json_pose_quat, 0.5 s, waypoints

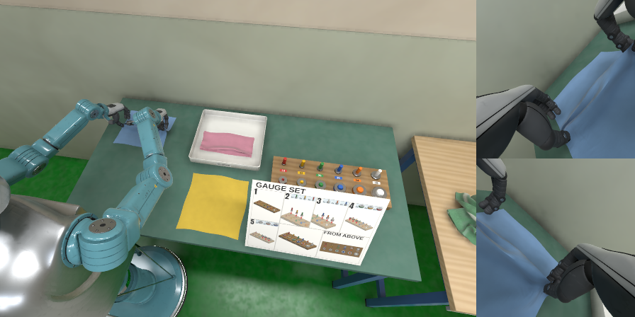R 665 -82 882, 3 0 -100, 100 -2 3, 0, tips 16 32 124, 21 46 124, 5 46 125. L 671 122 878, 3 -1 -100, -99 13 -3, 35, tips 15 -22 124, 21 -72 126, 4 -72 125. Base. Camera -23 -577 1834, 51 10 -86, 17 -99 -2
{"right": {"position": [0.665, -0.082, 0.882], "rotation": [0.011, 0.712, 0.702, 0.008], "gripper": 0.000, "thumb": [0.016, 0.032, 0.124], "index": [0.021, 0.046, 0.124], "middle": [0.005, 0.046, 0.125]}, "left": {"position": [0.671, 0.122, 0.878], "rotation": [0.007, -0.660, 0.751, -0.012], "gripper": 0.035, "thumb": [0.015, -0.022, 0.124], "index": [0.021, -0.072, 0.126], "middle": [0.004, -0.072, 0.125]}, "base": [0.000, 0.000, 0.000]}

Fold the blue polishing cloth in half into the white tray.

{"right": {"thumb": [0.016, 0.042, 0.122], "index": [0.020, 0.040, 0.122], "middle": [0.004, 0.043, 0.123]}, "left": {"position": [0.670, 0.125, 0.873], "rotation": [0.007, -0.671, 0.742, -0.011], "gripper": 0.036, "middle": [0.004, -0.073, 0.125]}}
